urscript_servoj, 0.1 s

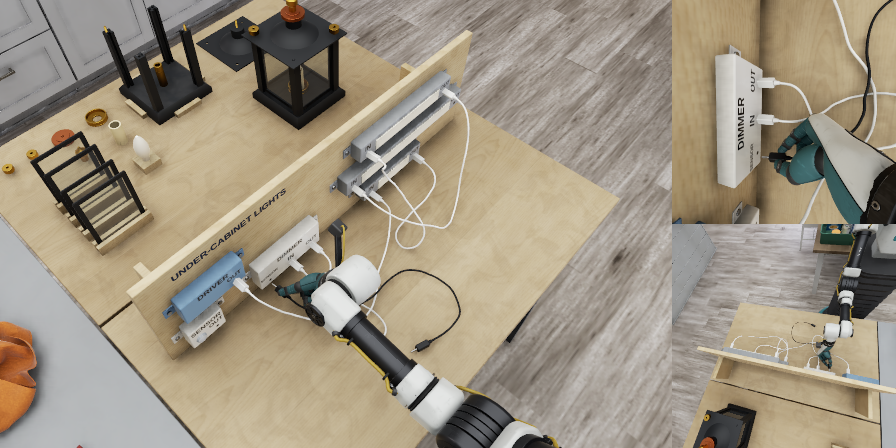R joints 36 1 62 8 -66 122, 676 -216 58, 69 57 -45, -4 -59 -81, 0, tips 14 37 124, 16 59 126, 7 45 63, -10 43 56, -22 42 51. Torso joints 428. Base. Camera 238 96 1058, 39 -41 -82, -73 -69 0
servoj([0.6268, 0.0241, 1.0885, 0.1348, -1.1540, 2.1297])
rq_move(254)
set_thumb([0.014, 0.037, 0.124])
set_index([0.016, 0.059, 0.126])
set_middle([0.007, 0.045, 0.063])
set_ring([-0.010, 0.043, 0.056])
set_little([-0.022, 0.042, 0.051])
set_torso([0.428])
set_base([0.000, 0.000, 0.0000])

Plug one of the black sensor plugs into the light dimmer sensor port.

servoj([0.6273, 0.0246, 1.0873, 0.1349, -1.1543, 2.1296])
rq_move(255)
set_thumb([0.016, 0.048, 0.120])
set_index([0.018, 0.047, 0.122])
set_little([-0.021, 0.042, 0.051])
